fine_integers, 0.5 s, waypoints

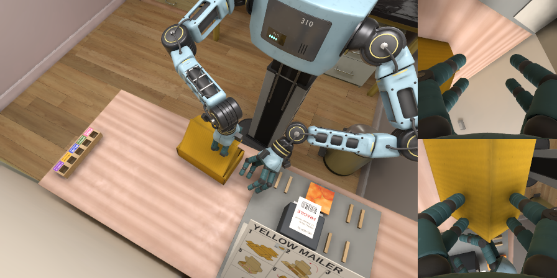R 429 6 163, -15 -1 -99, -99 -6 15, 54, tips 19 -35 131, 19 35 131, -19 35 131, -19 -35 131. L 477 142 115, 76 -16 -63, 50 76 42, 53, tips 19 35 131, 19 -34 131, -19 -34 132, -19 34 131. Base. Camera 776 195 911, -38 -29 -88, -61 79 0
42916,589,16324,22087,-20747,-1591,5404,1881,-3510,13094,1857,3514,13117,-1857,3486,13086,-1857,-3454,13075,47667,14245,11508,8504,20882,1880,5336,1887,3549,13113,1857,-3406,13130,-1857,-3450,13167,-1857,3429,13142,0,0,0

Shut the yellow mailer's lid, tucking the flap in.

43145,516,16275,22155,-20823,-1465,4002,1881,-3529,13096,1857,3159,13089,-1857,3251,13125,-1857,-3488,13078,56908,11741,10345,16246,20937,-211,5892,1887,3752,13100,1857,-3757,13108,-1857,-3800,13145,-1857,3781,13121,23,63,-1
